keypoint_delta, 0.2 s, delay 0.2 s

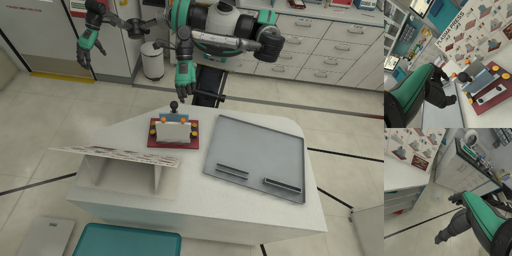R -407 647 794, 0 100 1, -45 1 -89, 96, tips 15 -12 123, 21 106 124, 4 106 125, -13 107 122, -28 104 102. L 13 597 554, 18 98 -4, 9 3 100, 27, tips 15 -17 124, 15 -76 126, 6 -44 73, -10 -40 64, -22 -40 58. Base. Camera 868, 7 83 55, 100 -8 0

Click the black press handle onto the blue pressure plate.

R501500500499500500499500500t500500500 L570502535501499507501499498t500501500i500501500m500500501r500500501l501500501 B500500500
